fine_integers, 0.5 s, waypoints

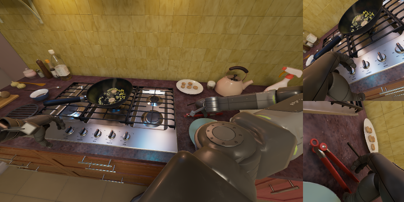R 146 -652 29, -23 -36 -90, 84 -55 1, 55, tips 15 12 124, 24 82 125, 6 81 125, -10 41 65, -21 39 59. L 491 41 172, 0 0 -100, -74 67 0, 62, tips 15 -8 124, 24 -85 125, 6 -86 126, -10 -40 66, -21 -39 60. Base. Head -46 42. Camera 49 -63 570, 52 -53 -67, -72 -70 0
14628,-65200,2858,25291,13621,-5660,5499,1476,1154,12421,2352,8156,12523,635,8149,12496,-1001,4119,6512,-2119,3936,5890,49057,4141,17177,-12737,28669,38,6223,1534,-828,12437,2352,-8529,12536,636,-8575,12554,-1000,-4040,6613,-2093,-3936,5963,0,0,0,-8009,7322

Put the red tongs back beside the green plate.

14934,-64000,8913,25295,13615,-5667,5446,1486,1206,12409,2356,8148,12526,639,8126,12492,-1004,4119,6556,-2119,3936,5990,48941,4162,17225,-12738,28672,34,6265,1535,-824,12436,2335,-8540,12544,632,-8569,12558,-1007,-4005,6561,-2146,-3941,5900,-7,-34,2,-7885,7344
